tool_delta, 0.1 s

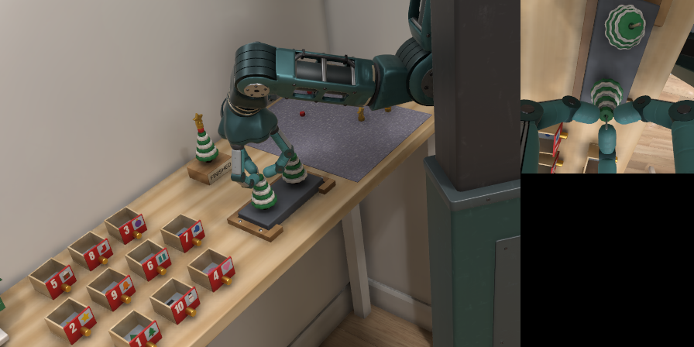R -116 654 963, 0 100 0, 54 0 -84, 16, tips 0 -18 137, 14 8 137, -13 7 137. Base. Camera 1592, -10 55 83, 99 17 0

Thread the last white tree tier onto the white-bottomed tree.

R500500500500500500504t500499500i502501500m497502500 B500500500
